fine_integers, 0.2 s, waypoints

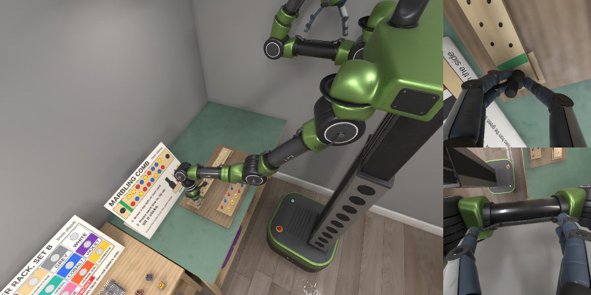R 260 -218 1526, 0 0 -100, 100 0 0, 126, tips 0 -75 146, 12 74 147, -12 74 147. L 581 446 852, 19 -9 -98, -88 44 -21, 17, tips 0 17 144, 12 -18 146, -12 -17 146. Base. Camera 77 759 1898, 42 -50 -76, -83 -55 -9
26003,-21820,152572,-22213,-22211,46,12610,0,-7484,14559,1152,7362,14674,-1151,7362,14674,58060,44560,85207,-15886,25675,-2709,1691,0,1696,14399,1151,-1754,14611,-1151,-1656,14603,0,0,0

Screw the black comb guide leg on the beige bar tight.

26000,-21836,152573,-22220,-22219,58,12610,0,-7483,14560,1151,7360,14675,-1152,7360,14675,58049,44545,85184,-14005,26902,-2840,201,0,-697,13212,1152,352,13713,-1151,301,13808,-1,1,2
